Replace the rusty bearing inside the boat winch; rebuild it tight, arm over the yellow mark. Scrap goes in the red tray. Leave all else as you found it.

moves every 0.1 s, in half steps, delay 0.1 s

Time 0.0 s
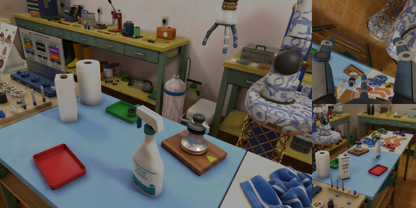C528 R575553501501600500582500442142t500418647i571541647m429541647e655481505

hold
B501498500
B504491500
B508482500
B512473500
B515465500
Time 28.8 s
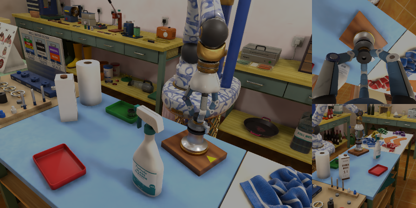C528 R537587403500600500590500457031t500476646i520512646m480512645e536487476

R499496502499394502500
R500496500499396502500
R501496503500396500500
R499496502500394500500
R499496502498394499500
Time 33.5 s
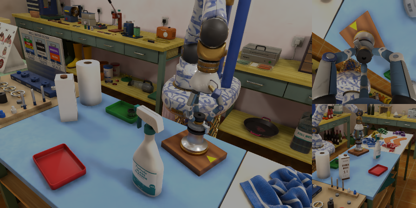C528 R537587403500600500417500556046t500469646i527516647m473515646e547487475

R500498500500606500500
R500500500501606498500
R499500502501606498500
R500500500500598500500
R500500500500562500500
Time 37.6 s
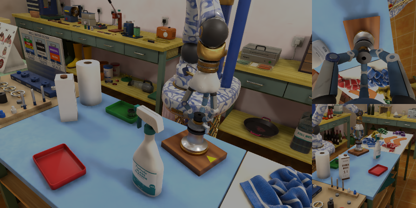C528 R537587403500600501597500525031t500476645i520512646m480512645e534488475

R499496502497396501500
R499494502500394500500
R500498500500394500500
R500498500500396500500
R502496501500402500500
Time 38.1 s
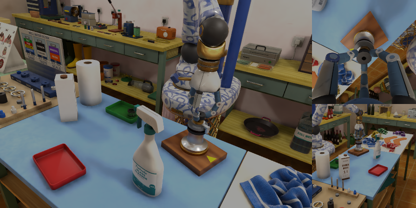C528 R537586403500600500543500590031t500476645i520512646m480512645e530488476

R500498500500438500500
R499498502498478499500
Rt500528484i464478472m535479473
Rt500523489i469482480m529483481
R501498498t500521490i471483482m528484483
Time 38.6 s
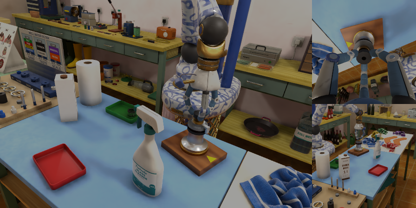C528 R537586403500600500507500600031t500476645i520512646m480512645e528488476

R498488499500502500500i471483481
R495476502500506500500
R481472501500522500500
R463476501502542501500
R438492501502566501500
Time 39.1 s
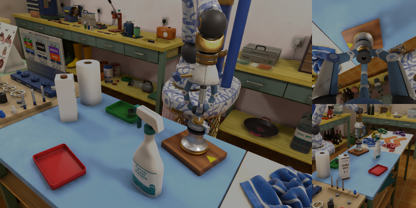C528 R534581403500600500518500598032t500476645i521512646m480513646e529487478

R420508501500586500500t500524488i469482479m529482480
R409524502500598500500t500527486i465480475m532480477
R406534502500602500500t500529483i462478470m535478472
R406540502500604500500t500531482i461478469m537478471
R403546503500604500500
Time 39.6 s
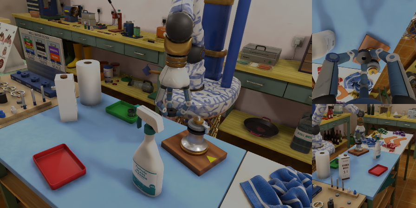C528 R509587404500600500590500543031t500476645i520512646m480512645e524489476

R403554503500604500500
R406562502502604501500
R410574502502600501500
R418584502500590500500
R438586501499568502500
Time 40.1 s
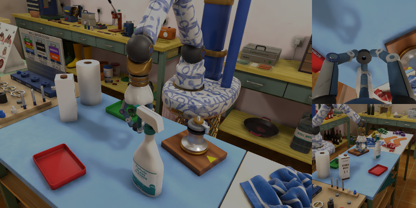C528 R484606405501600501588499453031t500476645i520512646m480512645e514499466

R462580500499544502500
R482560500499522502500
R493538501
R500518500
Rt500526486i466480475m532481477
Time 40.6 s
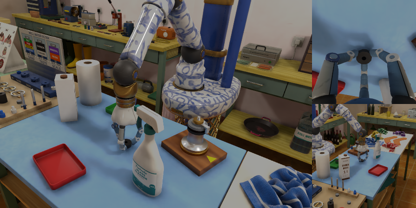C528 R479620405500600500577500436031t500476645i520512646m480512645e509505460

Rt500521490i471483481m527483483
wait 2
R500502500
R500504500
R500508500
R500508500
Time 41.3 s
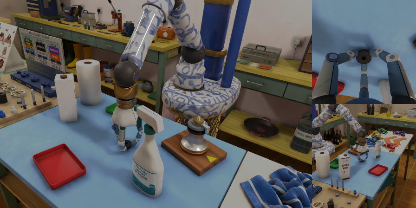C528 R479620405500600500577500436032t500476645i520512646m480512645e509506460

R502508501
R501508503
R500498500t500524488i469482480m529483481
Rt500525487i468481478m531482479
R500500500
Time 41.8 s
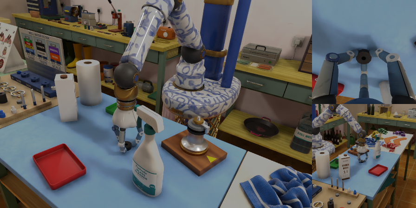C528 R479621405500600500577500436031t500476646i520512646m480512645e509506460

hold
hold
hold
R500500500500504500500t500518492i476486486m523486487
R500500500500508500500t500506498i492496497m507496497
R500500500500508500500t500499500i500501500m499500500
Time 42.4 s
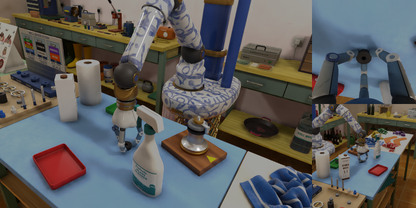C528 R479621405500600500576500434032t500476646i520511646m480512646e509506460

R500500500500508500500t500499500i501501500m499501500
R500500500500508500500t500499500i501501500m499501500
R500498500500508500500t500498500i502501500m499501500
R502488501t500494500i507504500m495503500
R502478501t500487500i513507500m489506500
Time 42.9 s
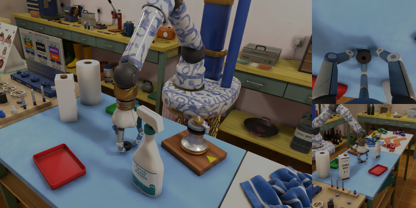C528 R479621405500600500571500429038t500472646i523513646m477514646e510506460

R500474500500492500500t500483500i515509500m485508500
R498476499500486500500t500483500i515509500m485509500
R500474500500488500500t500490500
R504468500500496500500
R513450500500512500500i502501500
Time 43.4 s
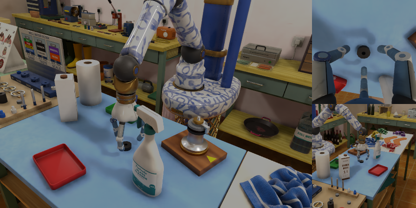C528 R479614405500600500576500434079t500452646i541524646m460524646e511502463

R527434501500530500500
R550424499500554500500
R569424498501578498500
R583434496501592498500
R588446497501598498500
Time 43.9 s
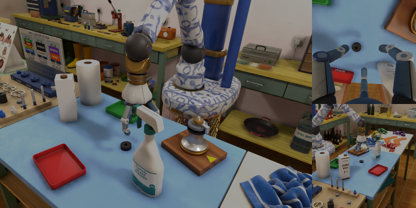C528 R489598405500600500545500411081t500452646i542524646m458524646e522494468

R590456498501600498500
R590462498501602498500
R589468499502602496500
R590470498501602498500
R587472498501600498500
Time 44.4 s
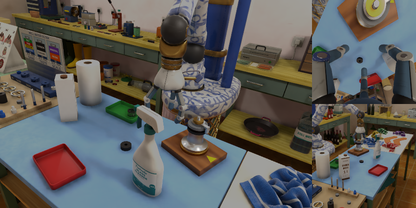C528 R515585404500600500447499415081t500452646i542524646m458524646e539487475

R585478497501598498500
R575486499501586498500
R562496499501570498500
R539504498501546498500
R519510499501524498500
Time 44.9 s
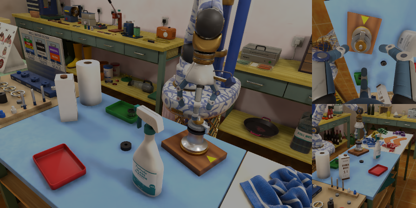C528 R534581403500600500404500472081t500452646i542524646m458524646e545486477

R507508499500510500500
R502504501498504499500
hold
R500500500500500500500
hold
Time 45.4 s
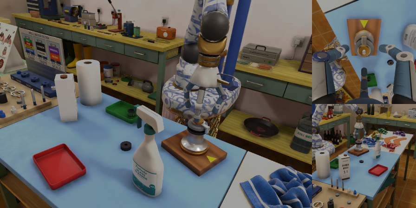C528 R537583403500600500401500484081t500452646i542524646m458524646e546486477

hold
R499510502
R499522502
R500542500
R500556500
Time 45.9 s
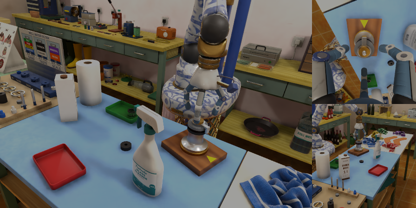C528 R537586403500600500401500484081t500452646i542524646m458524646e546487474

R498566499
R500566500
R500558500
R500548500
R500534500
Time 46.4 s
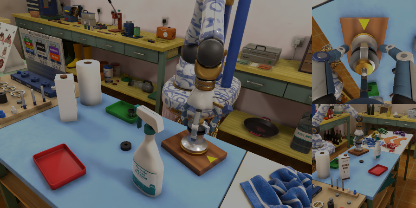C528 R537603403500600500401500484081t500452646i542524646m458524646e546491466

R499522502
R499510502
hold
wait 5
Rt500505500i496497500m504497500
hold
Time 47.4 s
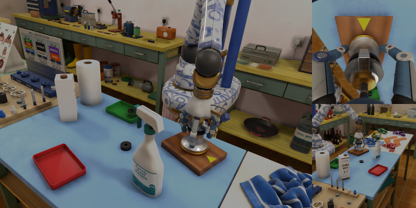C528 R537607403500600500401500483080t500452646i542524646m459524646e546492465

Rt500505500i496498500
Rt500505500i496498500m504498500
Rt500505500i496498500m504498500
Ri496498500m504498500
Rt500504500i496498500m504498500
